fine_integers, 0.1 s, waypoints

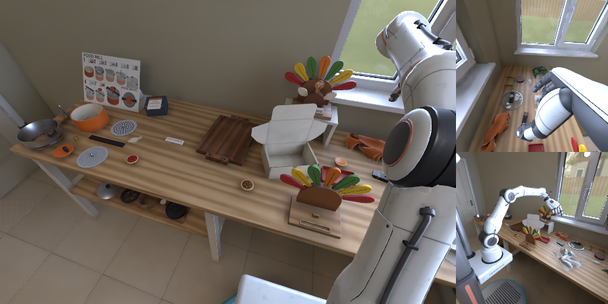R 751 -250 1213, 45 -19 -87, -37 -93 0, 74, tips 21 1 176, 22 131 178, 9 61 106, -15 57 94, -30 56 84. Base. Camera 19 178 1599, 66 19 -72, 28 -96 0
75102,-25018,121332,28932,-5561,7567,7383,2142,130,17641,2154,13137,17846,915,6149,10555,-1450,5712,9412,-3018,5569,8429,0,0,0

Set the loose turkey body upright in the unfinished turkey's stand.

75118,-25002,121337,28932,-5658,7568,7376,2146,129,17637,2161,13120,17855,916,6164,10502,-1464,5720,9395,-2971,5574,8369,-297,-3336,2
